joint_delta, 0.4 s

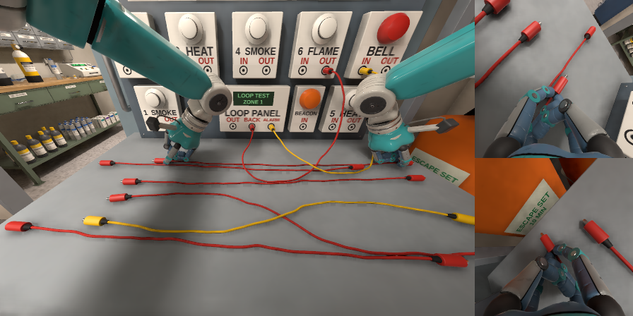R joints 85 46 -115 74 77 -79 -37, 523 -429 14, -1 -64 -77, 2 77 -64, 0, tips 0 23 79, 8 0 124, 0 -6 96, -8 0 125. L joints 89 11 -115 50 93 -88 -33, 533 188 15, 0 63 -78, -1 78 63, 0, tips 0 -24 80, 8 0 124, 0 5 96, -8 0 124. Torso joints 470. Base. Head 0 32. Camera 166 0 245, 85 0 -53, 0 -100 0

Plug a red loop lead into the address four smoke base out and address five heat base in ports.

R540558495642487469556500t500500504i489500494m500494490r512500494 L564565493692518515594500t500500506i491500495m500506490r510500495 B500500500
